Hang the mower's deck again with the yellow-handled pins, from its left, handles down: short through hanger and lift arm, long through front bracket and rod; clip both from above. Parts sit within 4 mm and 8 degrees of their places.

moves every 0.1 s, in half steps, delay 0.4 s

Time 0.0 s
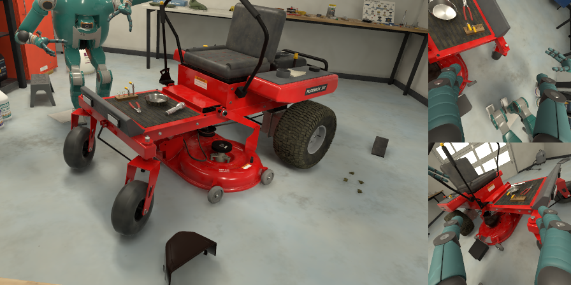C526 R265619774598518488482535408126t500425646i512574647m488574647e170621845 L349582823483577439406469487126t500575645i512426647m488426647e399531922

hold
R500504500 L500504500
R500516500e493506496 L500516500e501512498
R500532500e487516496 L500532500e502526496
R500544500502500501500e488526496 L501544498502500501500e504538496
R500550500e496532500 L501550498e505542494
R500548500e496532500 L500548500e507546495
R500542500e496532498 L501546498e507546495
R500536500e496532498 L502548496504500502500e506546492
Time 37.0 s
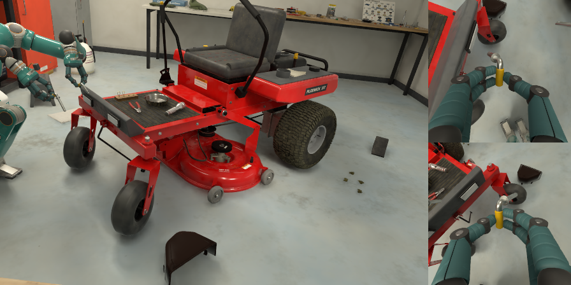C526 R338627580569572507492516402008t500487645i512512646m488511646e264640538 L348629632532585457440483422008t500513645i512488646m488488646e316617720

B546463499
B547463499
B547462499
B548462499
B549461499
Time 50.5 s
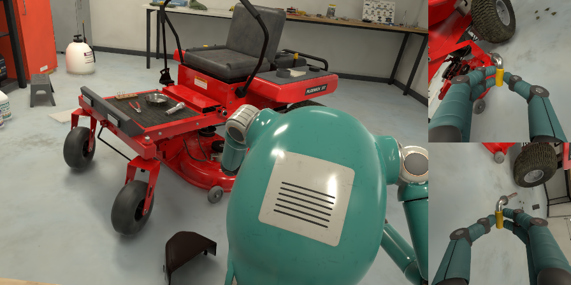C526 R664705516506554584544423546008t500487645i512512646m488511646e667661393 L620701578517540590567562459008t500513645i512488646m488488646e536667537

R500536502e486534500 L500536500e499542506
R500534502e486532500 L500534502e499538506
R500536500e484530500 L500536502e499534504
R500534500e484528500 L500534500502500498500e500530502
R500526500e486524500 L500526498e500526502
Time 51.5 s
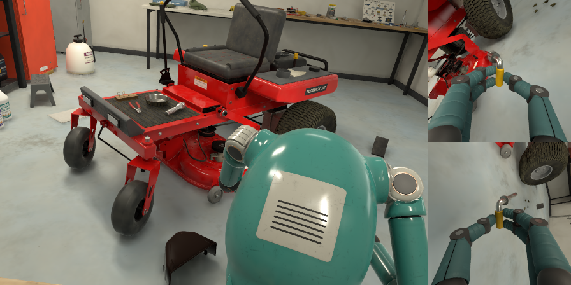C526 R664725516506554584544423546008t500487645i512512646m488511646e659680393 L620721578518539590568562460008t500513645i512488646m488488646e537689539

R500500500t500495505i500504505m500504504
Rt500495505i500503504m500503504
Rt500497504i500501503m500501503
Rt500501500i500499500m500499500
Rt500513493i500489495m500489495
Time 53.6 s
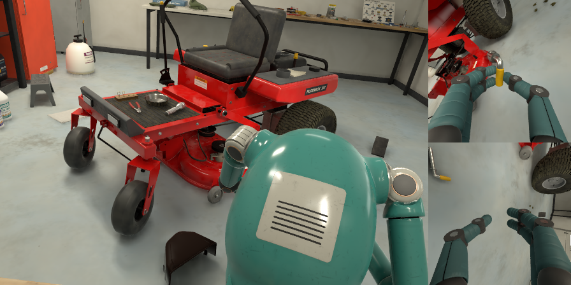C526 R656727515507565576520425563028t500477646i512522647m488522647e657684396 L620721578517539590568562460008t500513645i512488646m488488646e537689539

R474516500480476481500
R476518501480476483500
R478520501480476483500
R479524503480476485500
R481526503480476487500
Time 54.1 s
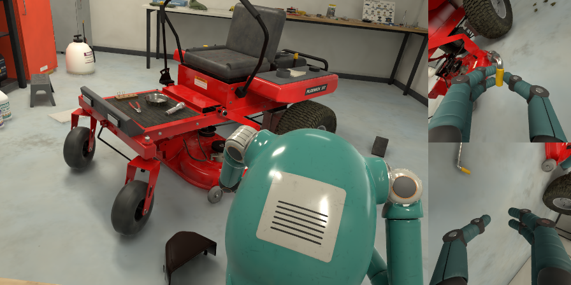C526 R648731514508577564491437577030t500476646i512523647m488523647e659689404 L620721578517539590568562460008t500513645i512488646m488488646e537689539

R483530504480474487500
R489536505479472489500
R493542505479472491500
R499548508481472493500
R501554510480470495500
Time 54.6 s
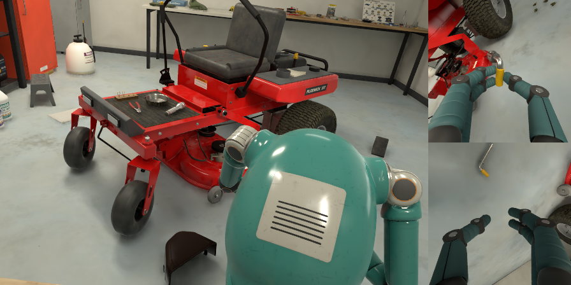C526 R642737514508586550464456582030t500476646i512523647m488523647e662694415 L620721578517539590568562460008t500513645i512488646m488488646e537689539

R500556512480470495500
R496558514480470495500
R490556515482470495500
R486556516482470497500
R481554518482470497500
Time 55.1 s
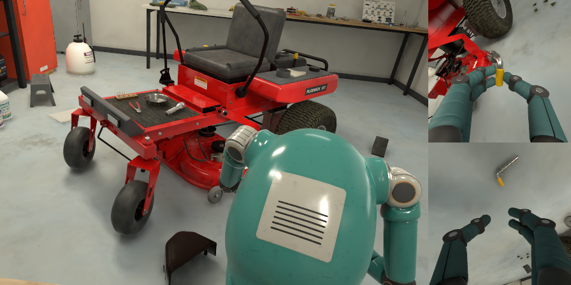C526 R641749516504594534440475576030t500476646i512523647m488523647e669697428 L620721578517539590568562460008t500513645i512488646m488488646e537689539

R475554519482470497500
R471554520482468497500
R471552522482470497500
R473542520486474498500
R478530513490482499500
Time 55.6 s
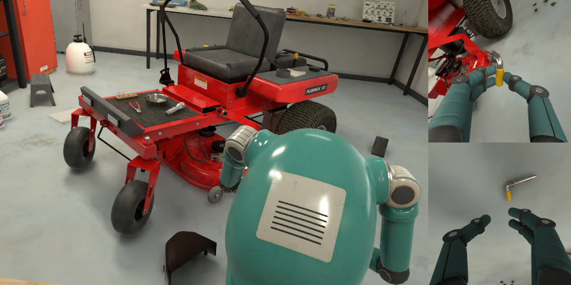C526 R638765520501598518420490559030t500476646i512523647m488523647e672699444 L620721578517540590568562460008t500513645i512488646m488488646e537689539

R482522510492486501500
R487516506494490501500
R493508503
R498502502
R500500502500500500500
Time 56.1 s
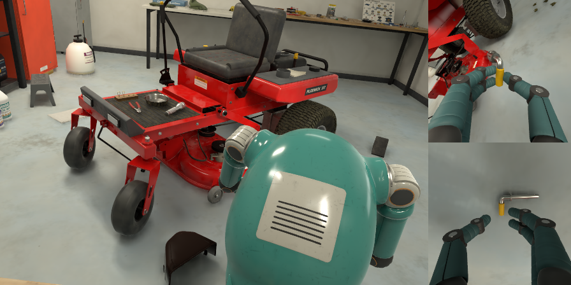C526 R631777524500600503408499538030t500476646i512523647m488523647e667700461 L620721578517539590568562460008t500513645i512488646m488488646e537689539

hold
hold
hold
hold
R504510501502504502500t500502499i500498499m500498499
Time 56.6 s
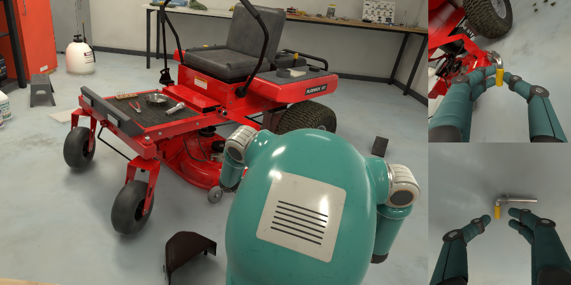C526 R629780525500600500406500534030t500476646i512523647m488523647e666699464 L620721578518539590568562460008t500513645i512488646m488488646e537689539

R508520503501510504500t500508498i500493498m500493498
R510526503501512506500t500503499i500497499m500497499
R506526503503510507500t500509497i500493498m500492498
R504524503t500498501i500502501m500501501
R500518500t500504500i500497500m500497500
R500508500t500496502i500503501m500503501
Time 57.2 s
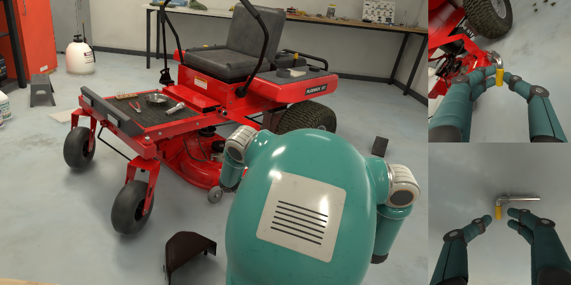C526 R630782526498600501408498538023t500480644i512519646m488520646e665699464 L620721578518539590568562460008t500513645i512488646m488488646e537689539

R500502500
hold
hold
hold
hold
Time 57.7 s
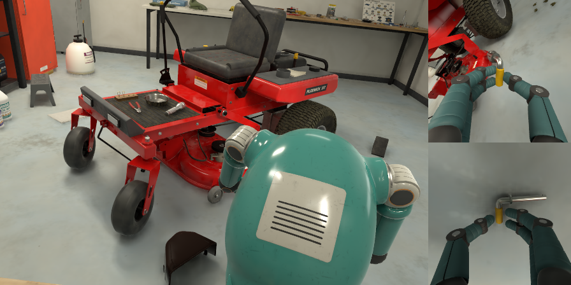C526 R631787526496600502409495541019t500482645i512518646m488518646e664700464 L620721578517539590568562460008t500513645i512488646m488488646e537689539

hold
R500502500
R500506500
R500510500
R500510500
R498508502
R500506502
R500506500
R500500500
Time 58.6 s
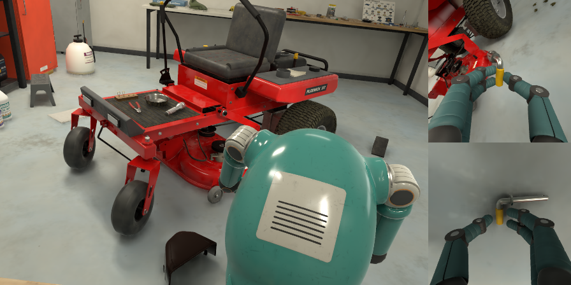C526 R631788526496600502409495541023t500479645i512520646m488519646e664700464 L620721578518539590568562460008t500513645i512488646m488488646e537689539

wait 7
R502502500t500503500i500497500m500497500
Rt500504500i500496500m500496500
R500502500
Rt500504500i500496500m500496500
Rt500504500i500496500m500496500
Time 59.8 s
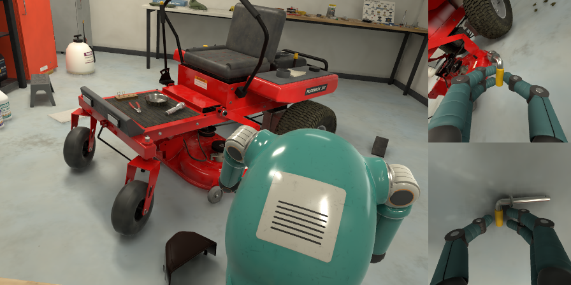C526 R631790526496600502409495541023t500479645i512520646m488519646e663700465 L620721578518539590568562460008t500513645i512488646m488488646e537689539

Rt500504500i500496500m500496500
Rt500504500i500496500m500496500
Rt500502500i500501500m500496500
Rt500501500i500500501m500501500
Rt500504498i500498499m500498499
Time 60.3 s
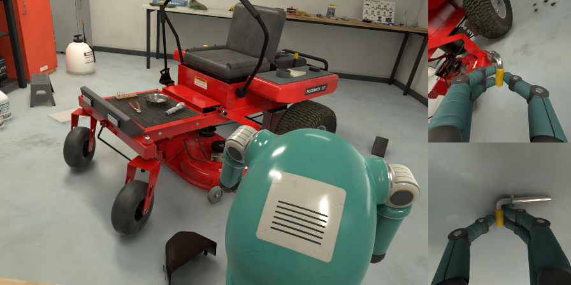C526 R631790526496600502409495541013t500484645i512514646m488514646e663700465 L620721578518539590568562460008t500513645i512488646m488488646e537689539

Rt500507497i500495498m500496498
Rt500509496i500493497m500493497
Rt500508497
Rm500494498
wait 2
R500496500t500513495i500490497m500490497
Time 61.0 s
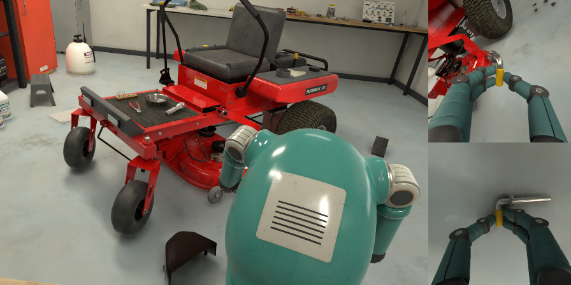C526 R631790526496600502409495541009t500486645i512513646m488512646e663700465 L620721578518539590568562460008t500513645i512488646m488488646e537689539

R500490500t500519491i500485494m500485494
R502484500m500485493
R502476500t500519491i500484493m500484493
R500466500
R500454498500502500500
R503432490506514501500
R506414483512526500500
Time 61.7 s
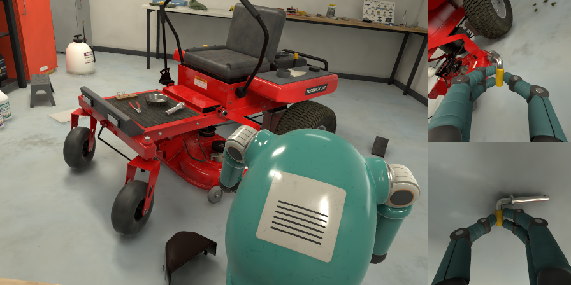C526 R631787526496600502409495541007t500487645i512512646m488511646e664700464 L620721578518539590568562460008t500513645i512488646m488488646e537689539

R509408481516532500500
R508412483518532503500
R508418485518532505500
R508424485518532505500
R508430485517532506500
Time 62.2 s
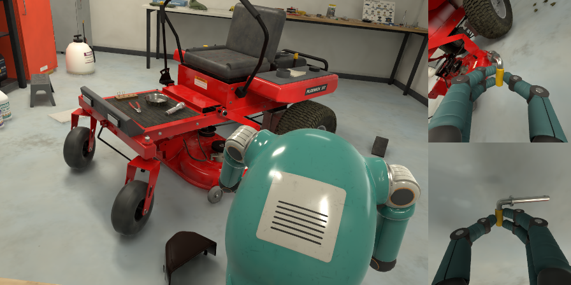C526 R632770524497600509415492552007t500487645i512512646m488511646e668700456 L620721578518539590568562460008t500513645i512488646m488488646e537689539

R508438487517530508500
R508444489517530508500
R508450489519530511500
R507458491518528513500
R507466493518526513500
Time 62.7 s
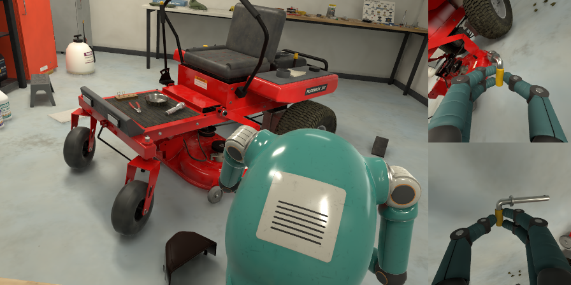C526 R634748520497596527435478572007t500487645i512512646m488511646e669699439 L620721578518539590568562460008t500513645i512488646m488488646e537689539

R507474495518526515500
R507480495520526517500
R508488497520524519500
R508494499520522519500
R510494501519522521500
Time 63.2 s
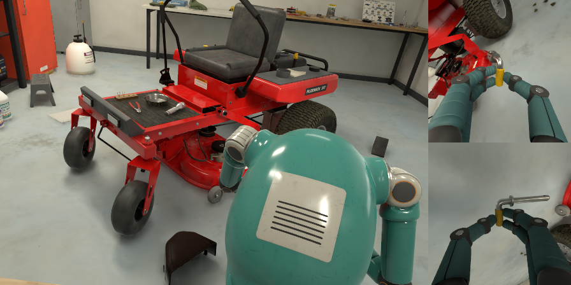C526 R636736518496590544459458581007t500487645i512512646m488511646e665697425 L620721578518539590568562460008t500513645i512488646m488488646e537689539

R514492504517522521500
R517490508515522522500
R516488512515522524500
R520484517514520526500
R523480521514520526500
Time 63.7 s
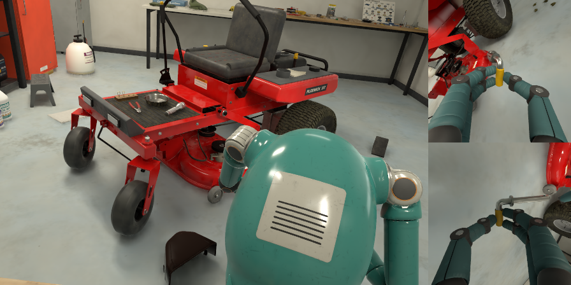C526 R638733518492579561487439578007t500487645i512512646m488511646e660693411 L620721578518539590568562460008t500513645i512488646m488488646e537689539

R529476526512518528500
R530474531510518528500
R533470537510518530500
R535466539508516529500
R533468535507512523500
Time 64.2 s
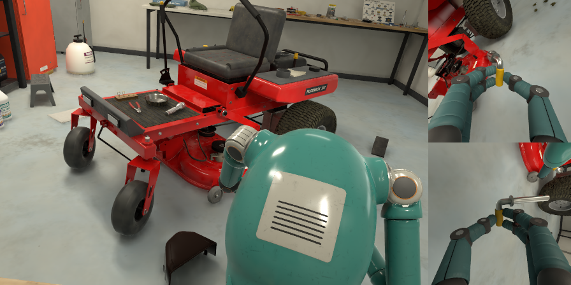C526 R643729523488568573517429569007t500487645i512512646m488511646e658690406 L620721578518539590568562460008t500513645i512488646m488488646e537689539

R527474526503510519500
R514486514
R503496505502502502500
hold
hold
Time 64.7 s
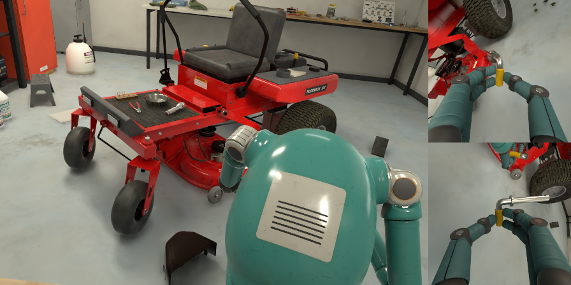C526 R652720533483558580544432559007t500487645i512512646m488511646e663692411 L620721578517539590568562460008t500513645i512488646m488488646e537689539

hold
B504499501
B510499503
B518498506
B525497509
B532495511
